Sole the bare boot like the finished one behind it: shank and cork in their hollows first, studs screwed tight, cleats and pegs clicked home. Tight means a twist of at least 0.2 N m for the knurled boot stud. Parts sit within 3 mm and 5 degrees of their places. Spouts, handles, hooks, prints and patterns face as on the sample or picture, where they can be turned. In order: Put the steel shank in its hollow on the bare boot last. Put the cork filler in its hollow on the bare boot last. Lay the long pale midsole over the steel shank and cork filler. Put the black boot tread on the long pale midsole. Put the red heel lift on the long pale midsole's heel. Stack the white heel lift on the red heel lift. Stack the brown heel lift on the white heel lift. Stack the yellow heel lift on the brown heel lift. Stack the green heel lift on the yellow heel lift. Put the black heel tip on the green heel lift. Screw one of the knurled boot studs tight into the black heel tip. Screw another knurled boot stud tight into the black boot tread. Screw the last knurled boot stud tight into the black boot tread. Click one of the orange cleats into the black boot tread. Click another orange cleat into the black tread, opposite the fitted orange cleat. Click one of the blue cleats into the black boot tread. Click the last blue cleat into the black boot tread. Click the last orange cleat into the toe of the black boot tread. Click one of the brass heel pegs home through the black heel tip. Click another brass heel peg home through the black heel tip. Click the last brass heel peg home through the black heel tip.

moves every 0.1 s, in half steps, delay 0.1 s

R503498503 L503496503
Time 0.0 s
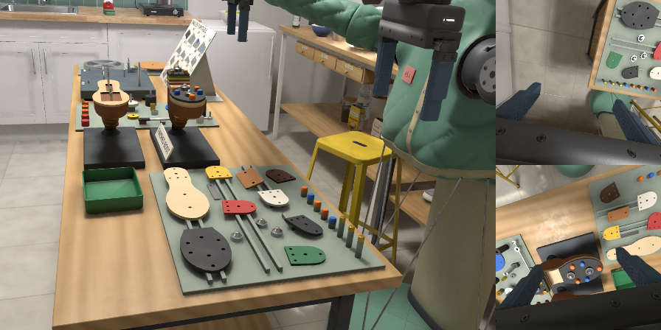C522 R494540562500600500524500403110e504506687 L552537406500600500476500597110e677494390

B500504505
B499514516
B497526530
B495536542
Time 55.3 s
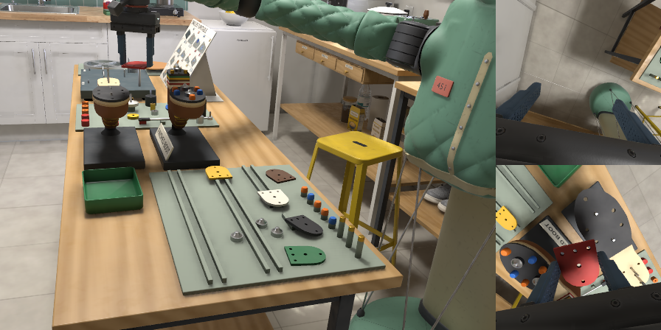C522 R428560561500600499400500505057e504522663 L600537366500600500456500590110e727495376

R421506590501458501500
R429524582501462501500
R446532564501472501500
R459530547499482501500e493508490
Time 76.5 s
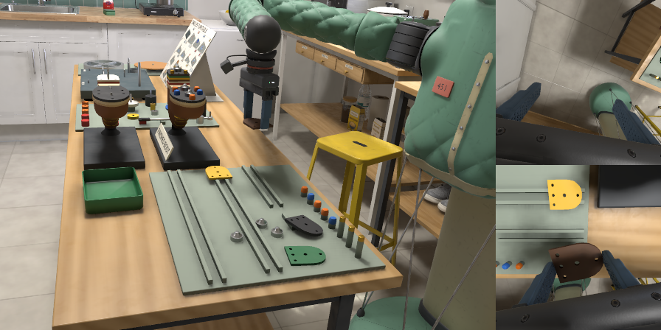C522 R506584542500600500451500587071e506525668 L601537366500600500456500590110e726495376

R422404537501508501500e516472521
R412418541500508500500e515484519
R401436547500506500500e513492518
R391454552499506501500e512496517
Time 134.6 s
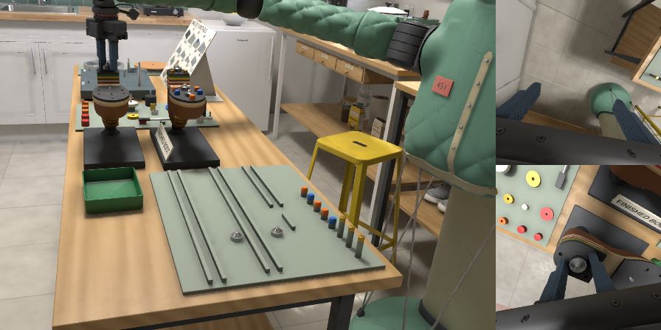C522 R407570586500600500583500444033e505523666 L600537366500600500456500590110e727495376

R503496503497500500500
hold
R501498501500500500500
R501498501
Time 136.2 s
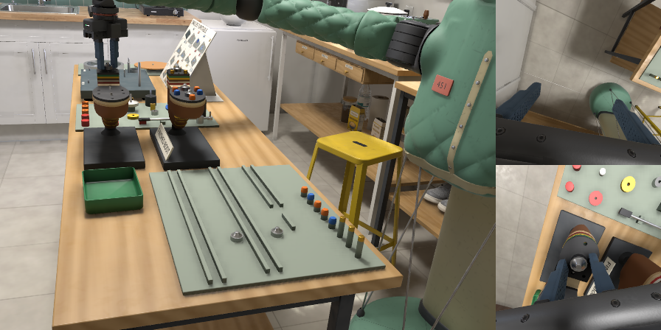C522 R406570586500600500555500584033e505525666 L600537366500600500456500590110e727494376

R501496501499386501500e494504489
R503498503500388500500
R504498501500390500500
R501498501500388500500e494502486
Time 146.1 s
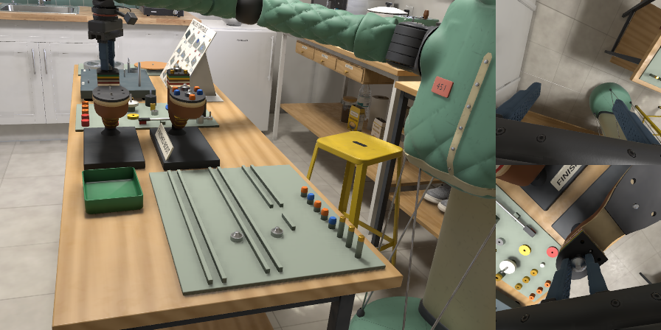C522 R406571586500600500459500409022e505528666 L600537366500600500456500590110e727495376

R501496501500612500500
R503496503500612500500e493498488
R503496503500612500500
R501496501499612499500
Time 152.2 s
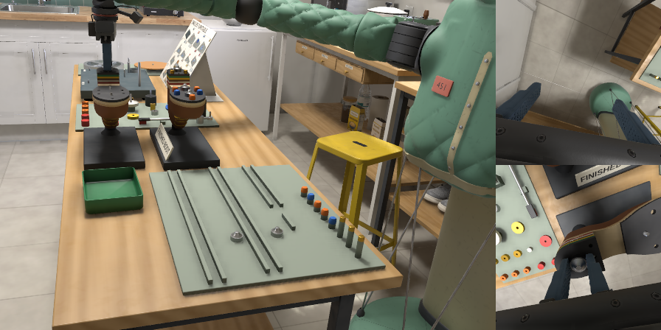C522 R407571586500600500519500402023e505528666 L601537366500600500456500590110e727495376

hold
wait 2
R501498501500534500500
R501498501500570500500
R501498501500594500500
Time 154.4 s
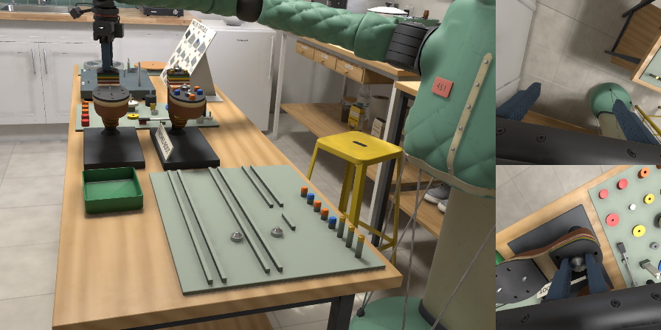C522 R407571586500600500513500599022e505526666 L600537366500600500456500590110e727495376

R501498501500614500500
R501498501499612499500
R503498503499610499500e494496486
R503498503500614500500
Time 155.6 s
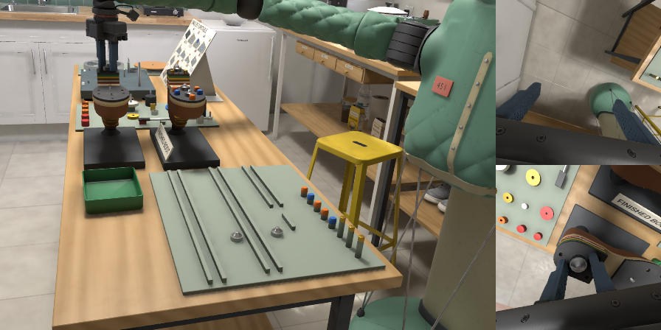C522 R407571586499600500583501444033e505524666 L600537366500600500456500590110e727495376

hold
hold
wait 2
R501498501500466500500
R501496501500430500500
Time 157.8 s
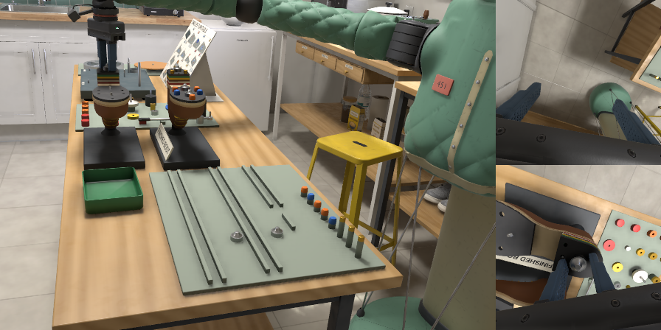C522 R406571586500600500420500559033e505527666 L600537366500600500456500590110e727494376

R501496501499384501500
R503498500499386501500
R503498503500386500500e493504488
R503498503500386500500
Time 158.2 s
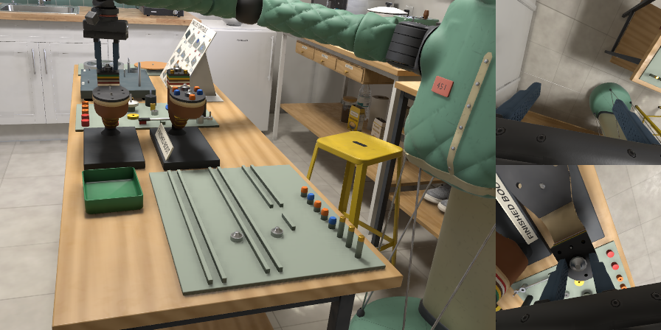C522 R407571586500600499404500471033e505528666 L601537366500600500456500590110e727495376

R501496501500388500500
R501498501500388500500e492500485
R501496501500396500500
R501496501499412501480
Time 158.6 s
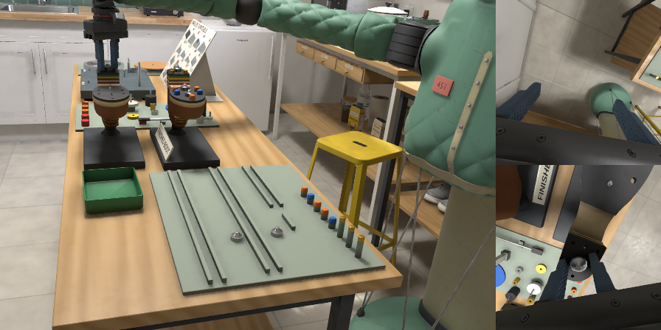C522 R406571586500600500455500411033e505528666 L600537366500600500456500590110e727495376

R501498501499450501500
R501498501500480500500
hold
hold
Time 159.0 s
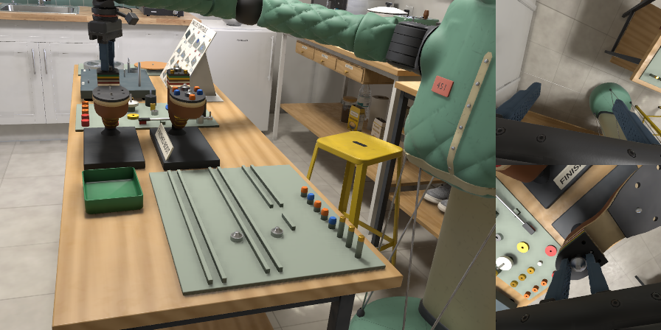C522 R406571586500600500485500401024e505528666 L601537366500600500456500590110e727495376

hold
R503498503500536500500
R503498503500572500500
R503498503500596500500
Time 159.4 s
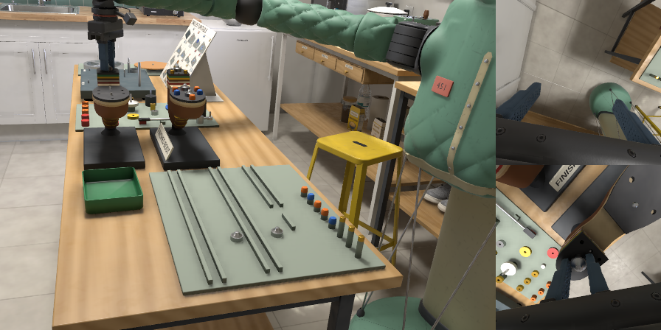C522 R406571586500600499468500405024e505528666 L600537366500600500456500590110e727495376

R501498501500608500500e494494486
R501498501500614500500
R501498501500616500500
R501498501500616500500
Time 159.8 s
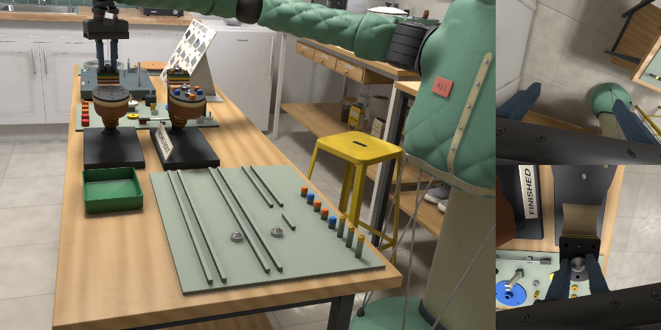C522 R406571586500600500411500454024e505528666 L601537366500600500456500590110e727495376

R501498501500614500500e493498488
R501498501500616500500
R503498503499614499500
R501498501499616499500e494496486
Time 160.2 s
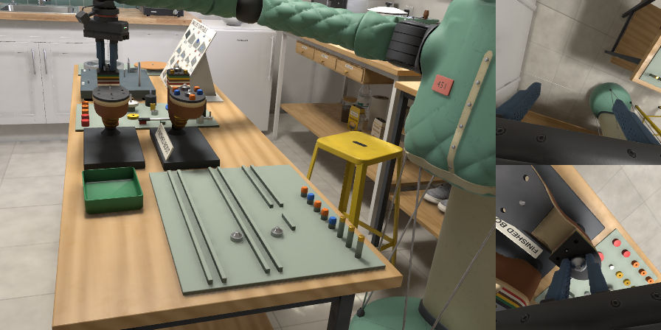C522 R406571586499600500410500544024e505527666 L601537366500600500456500590110e727495376

R501498501499616499500
R501498501501614499500
R501498501500614500500
R501498501500614500500e494494486
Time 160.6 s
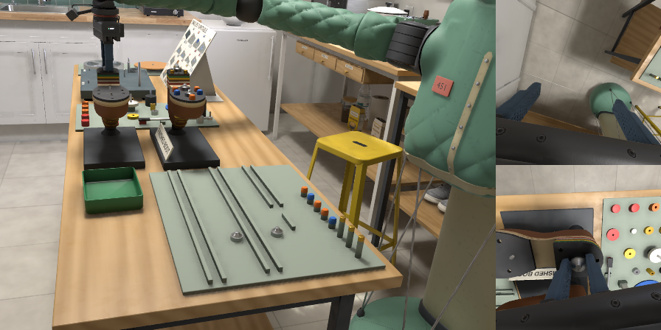C522 R407571586500600500472500596024e505526666 L600537366500600500456500590110e727495376

R501498501500616500500
R501496501500618500500
R501496501500616500500
R501496501500614500500
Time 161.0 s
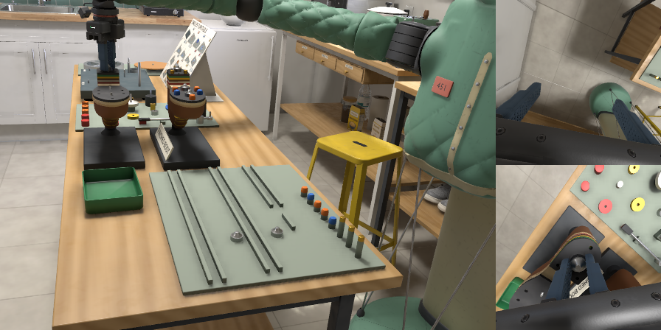C522 R406571586500600500543500590022e505525666 L600537366500600500456500590110e727495376

R501496501500616500500e495492487
R501496501500604500500
R501496501500590500500
R501496501500556500500
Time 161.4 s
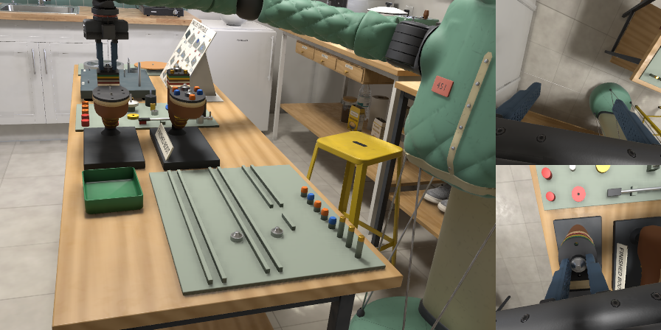C522 R406571586500600500596500529024e505524666 L601537366500600500456500590110e727495376

hold
hold
hold
R503498500499520501500
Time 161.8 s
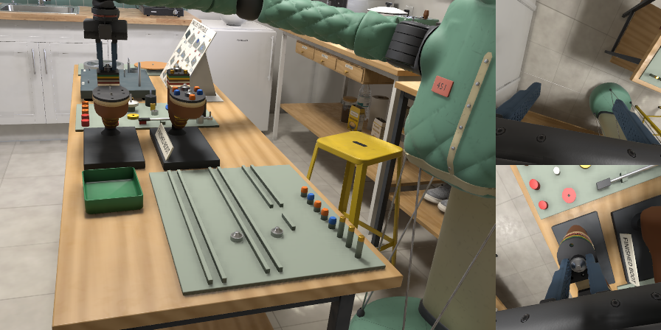C522 R406571586500600500598500520024e505524666 L600537366500600500456500590110e727495376

R503498500499540501500
R501498501500554500500
R503496503499558499500
R503496503500562500500
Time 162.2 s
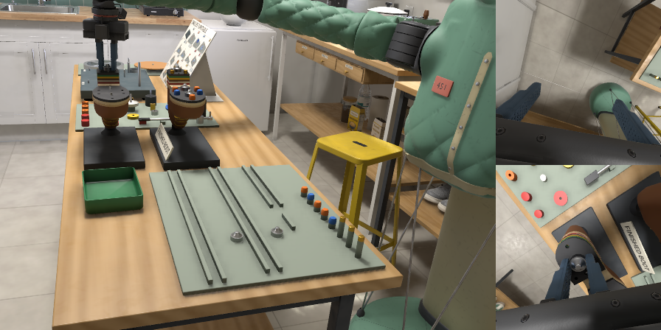C522 R406571586500600500600500490023e505524666 L601537366500600500456500590110e727495376

R503496503500560500500e494492486
R501498501500558500500
R501496501500550500500
R501496501500532500500
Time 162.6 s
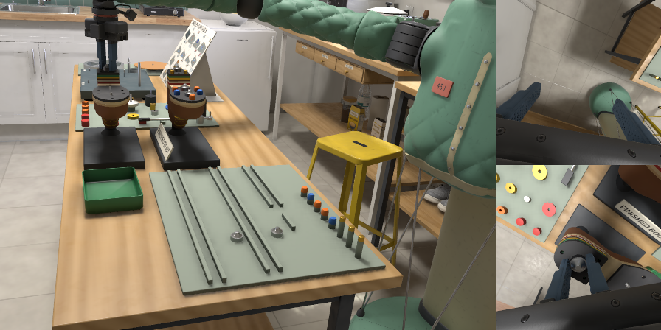C522 R407571586500600500586500449024e505523666 L601537366500600500456500590110e727495376

hold
hold
R501498501500500500511
hold
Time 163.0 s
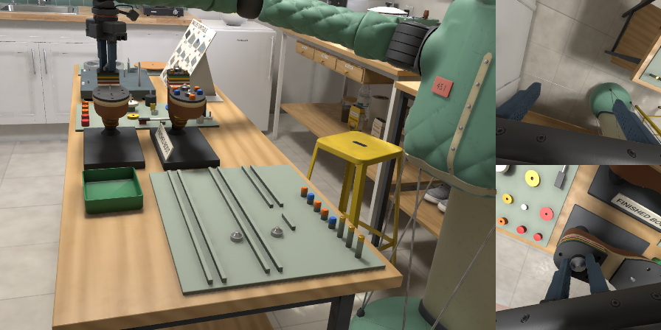C522 R406571586500600500583500444024e505523666 L600537366500600500456500590110e727495376

hold
hold
R501494501
R503484503
R506470500500498500500
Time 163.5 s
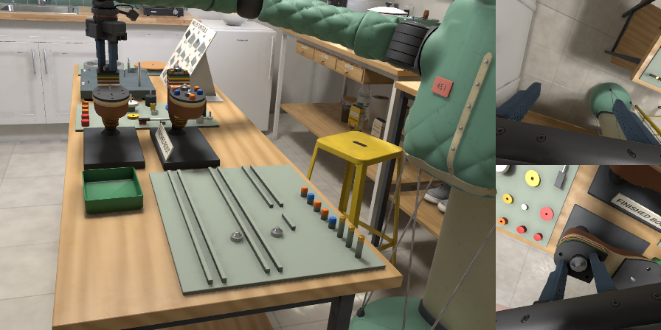C522 R406570586500600500583500444035e505523666 L600537366500600500456500590110e727495376

R512450490500488500500
R520438472500476500500
R543448442500460500500
R565474413500450500500
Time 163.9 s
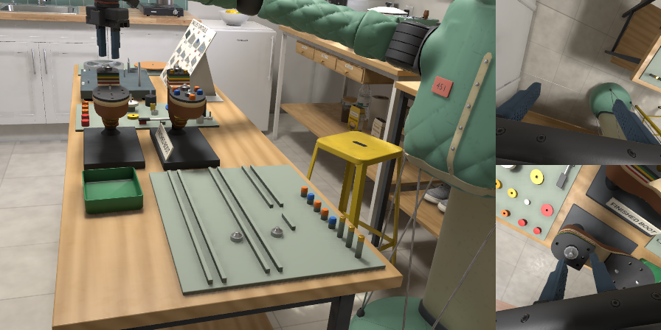C522 R411560579500600500591500459035e505520664 L601537366500600500456500590110e727495376

R575498400500446500500e486496471
R576508398500446500500e483496465
R577514397499446499500e480500460
R576518398499446499500e479506455
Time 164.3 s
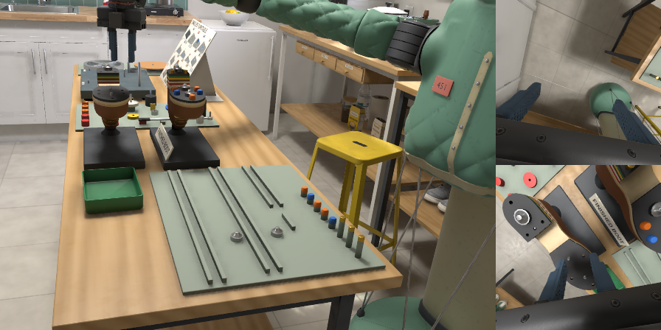C522 R424561561500600500600501492035e503519661 L601537366500600500456500590110e727495376

R577522400500446500500e477508451
R577526400500446500500e476506444
R573530404499448499500e474510440
R572538406499446499500e474512437
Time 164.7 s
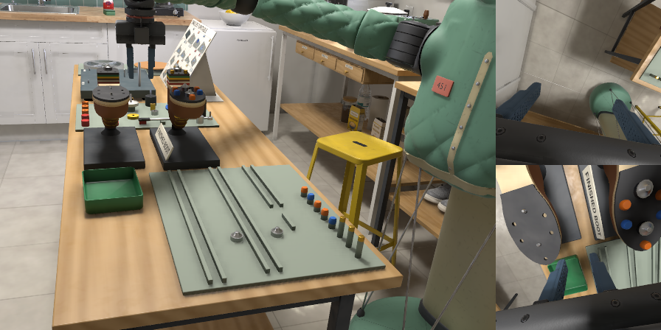C522 R442567536500600500594500535035e498519650 L601537365500600500456500590110e727495376

R571544407500446500500e474516434
R571548407500446500500e474520429
R572552406499446499500e475522427
R569552409497448500500e476522423
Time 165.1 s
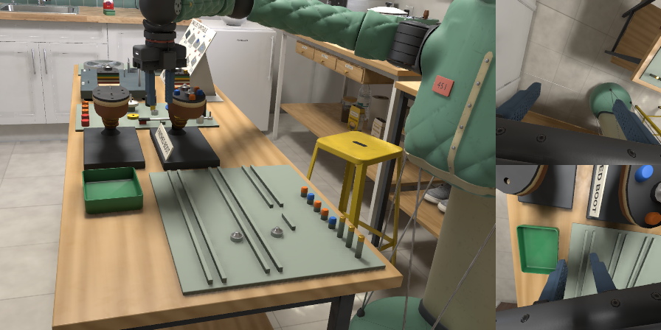C522 R456577516500600500573500569035e494522637 L601537365500600500456500590110e727495376

R568552410497448500500e478524419
R571552407500446500500e479526412
R572552408500446500500e481526409
R571552407500446500500
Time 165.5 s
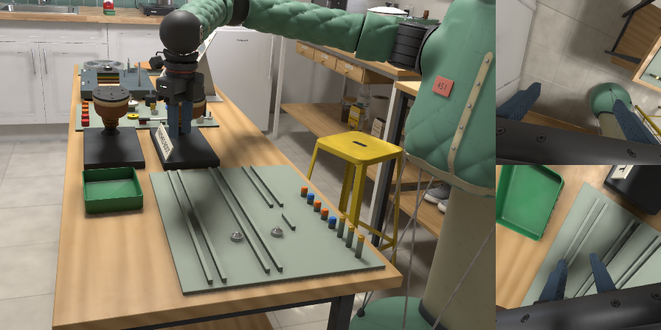C522 R471589496500600500541500591035e490526621 L601537365500600500456500590110e727495376

R569552409499446499500
R569550409499446499500
R571550407499446501500
R569550409499448501500e498530397
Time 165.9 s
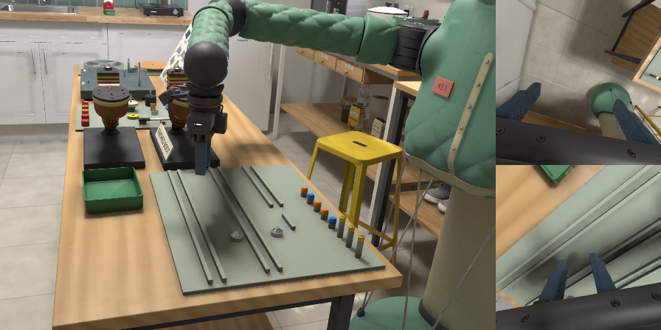C522 R485600476500600500503500600035e487532602 L601537366500600500456500590110e727495376

R565550416499452501500e502528398
R561546423499460499500
R550538435499470499500
R538528451499480501500
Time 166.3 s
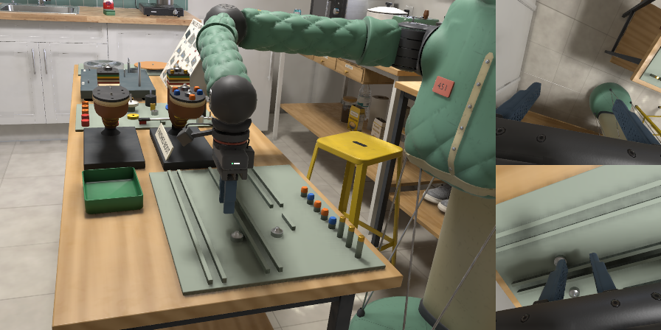C522 R496609461500600500476500597035e488536588 L601537365500600500456500590110e727494376

R526520467499488501500
R516510482
R508502494
R503500500
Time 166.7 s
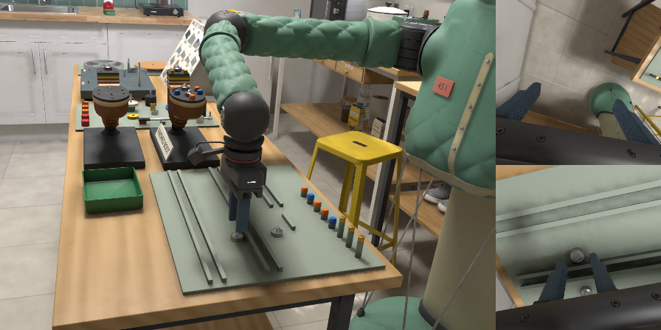C522 R501614454500600500468500595035e489539579 L601537366500600500456500590110e727494376

hold
hold
R500496503
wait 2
R500496503
hold
R500496503
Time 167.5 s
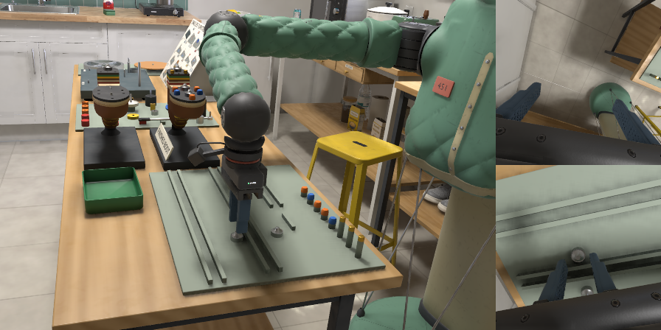C522 R501614454500600500468500595035e489539579 L601537366500600500456500590110e727494376

R500496503
hold
R500502503
R500510503
R500518503
R501524501
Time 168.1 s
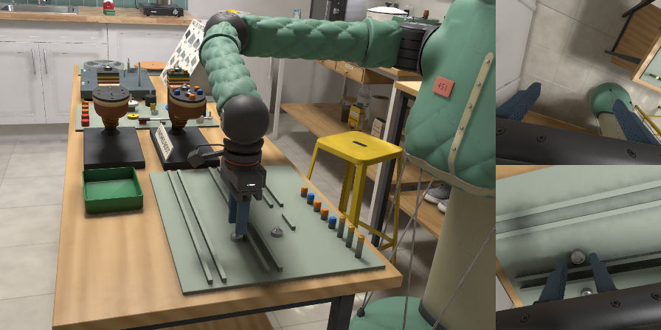C522 R501616454500600500468500595035e489540579 L601537366500600500456500590110e727494376

R501522501
R501518501
R500510503
hold
